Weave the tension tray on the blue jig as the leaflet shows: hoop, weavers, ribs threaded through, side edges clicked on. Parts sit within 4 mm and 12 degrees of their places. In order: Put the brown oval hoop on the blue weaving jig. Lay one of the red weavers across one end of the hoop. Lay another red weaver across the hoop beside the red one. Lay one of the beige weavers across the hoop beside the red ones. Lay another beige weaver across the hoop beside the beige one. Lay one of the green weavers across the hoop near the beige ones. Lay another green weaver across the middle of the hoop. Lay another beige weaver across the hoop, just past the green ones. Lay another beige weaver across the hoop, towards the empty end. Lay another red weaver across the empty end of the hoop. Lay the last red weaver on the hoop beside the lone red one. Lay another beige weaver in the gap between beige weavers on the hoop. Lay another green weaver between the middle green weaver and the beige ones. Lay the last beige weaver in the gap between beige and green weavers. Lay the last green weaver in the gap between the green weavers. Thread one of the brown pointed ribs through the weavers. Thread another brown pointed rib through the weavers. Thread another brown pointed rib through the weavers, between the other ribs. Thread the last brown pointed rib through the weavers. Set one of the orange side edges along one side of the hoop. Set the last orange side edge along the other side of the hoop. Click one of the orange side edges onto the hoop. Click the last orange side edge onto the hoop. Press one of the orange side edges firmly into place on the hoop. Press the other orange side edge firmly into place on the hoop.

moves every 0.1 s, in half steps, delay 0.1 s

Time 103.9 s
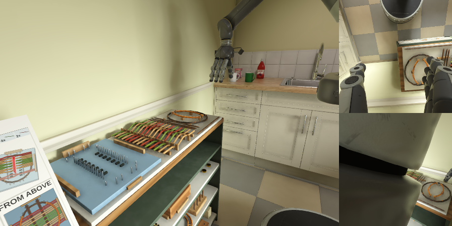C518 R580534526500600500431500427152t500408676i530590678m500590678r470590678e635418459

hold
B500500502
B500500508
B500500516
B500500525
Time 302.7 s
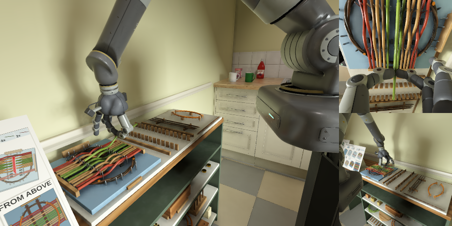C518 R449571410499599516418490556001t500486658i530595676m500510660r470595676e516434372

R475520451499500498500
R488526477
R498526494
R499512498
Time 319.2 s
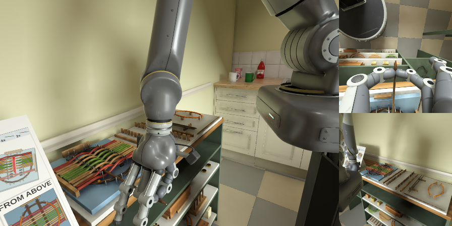C518 R490585344492599488443486419000t500487658i530594676m500509661r470595676e526424367

R466500524
R463498524
R464498526
R466500524
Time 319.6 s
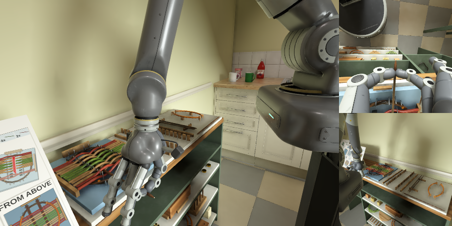C518 R482585350492599488443486419000t500487658i530594676m500509661r470595676e524426372

R465500523
R463500524
R464500526
R467500526
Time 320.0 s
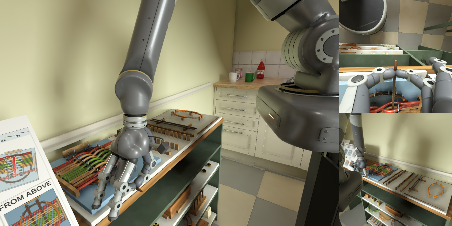C518 R474585355492599488443486419000t500487658i530594676m500509661r470595676e522429377

R469500522
R473500517
R485500510
hold
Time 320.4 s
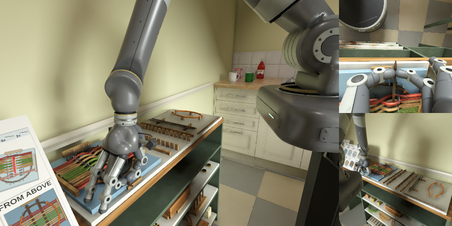C518 R467585360492599488443486419000t500487658i530594676m500509661r470595676e520431380

hold
Rt500506497m500489494
Rt500502499m500496498
Rt500499500m500501500
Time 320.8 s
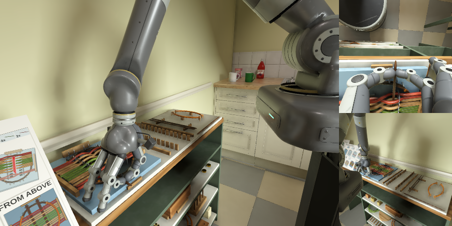C518 R466585360492599488443486419000t500487658i530594676m500509661r470595676e520431380

Rt500498500m500502500
Rt500496500m500504500
Rt500495500m500505500
Rt500497500i500510495m500505500r500510495
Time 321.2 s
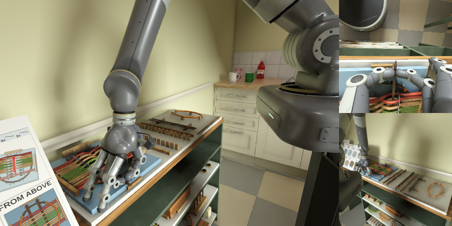C518 R466585360492599488443486419002t500485658i530594676m500511661r470595676e520431380

Ri500520489m500503500r500517491
Rr500522486
Ri500515490r500518487
R502498499i500511492r500510492
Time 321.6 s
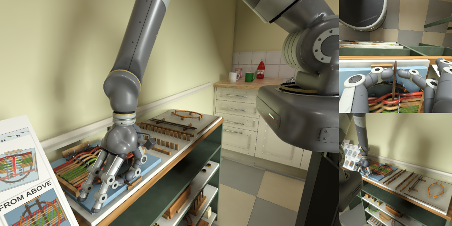C518 R466585360492599488443486419010t500483658i530608669m500516661r470608670e520431380

R505490497502500499500i500509493r500507494
R511484492503504498500i500507495r500504496
R528486480507508495500r500503497
R541494471510512493500
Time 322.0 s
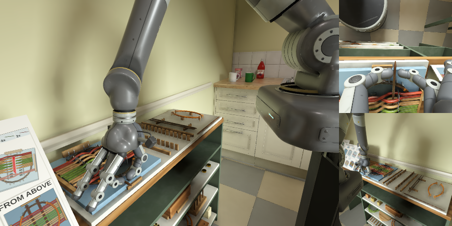C518 R468583360493599490442487419010t500482658i530623659m500516661r470623659e521430378

R546504475510512493500
R543510484508510494500
R536520502
R523524515
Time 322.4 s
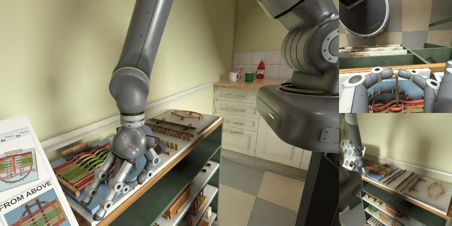C518 R477584355497600497435495424010t500482658i530625657m500516661r470624657e523427367

R504516519502500499500
R486504518
R477500516
R476500517
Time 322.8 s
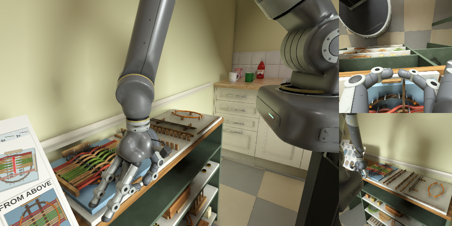C518 R478587358497600498435497424010t500482658i530625657m500516661r470624657e521428368

R476500517
R477500516
R477500516
R477500516
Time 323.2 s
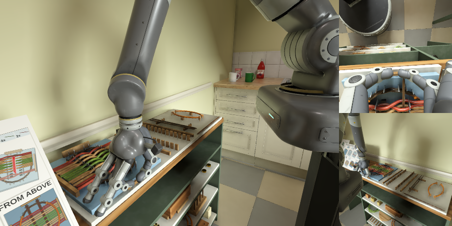C518 R473587362498600498435497424010t500482658i530625657m500516661r470624657e520430371

R480500514
R485500510
R492500506
hold
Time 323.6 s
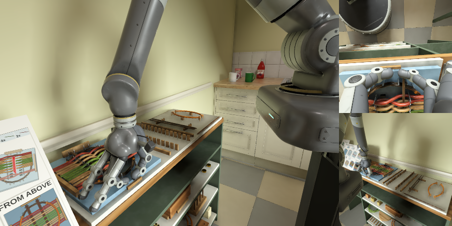C518 R469587365498600498435497424010t500482658i530625657m500516661r470624657e518432373

R505498497
R511496492
R508496494
hold
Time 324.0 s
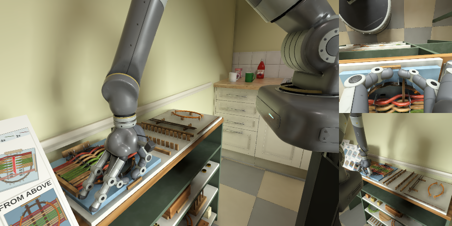C518 R469587365498600498435497424010t500482658i530625657m500516661r470624657e519431372

hold
R500486500
R500470500
R501454502
